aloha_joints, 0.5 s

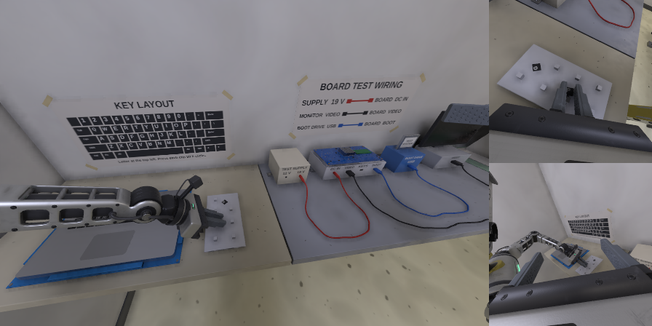R joints 17 44 69 144 -53 89 15, 228 -251 383, 62 79 -7, 78 -62 -11, 110. L joints 91 40 -118 109 -92 17 -9, 433 14 23, 20 -71 -68, -96 -27 0, 15. Torso joints 396. Base. Camera 127 -13 437, 81 -12 -57, -15 -99 0
[1.581, 0.695, -2.051, 1.904, -1.599, 0.302, -0.160, 0.14, 0.289, 0.775, 1.196, 2.505, -0.924, 1.548, 0.270, 1.00, 0.396, 0.000, 0.000, 0.000]

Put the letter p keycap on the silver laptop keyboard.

[1.662, 0.808, -2.040, 2.008, -1.878, 0.368, 0.250, 0.11, 0.290, 0.778, 1.195, 2.505, -0.924, 1.546, 0.271, 1.00, 0.396, 0.000, 0.000, 0.000]
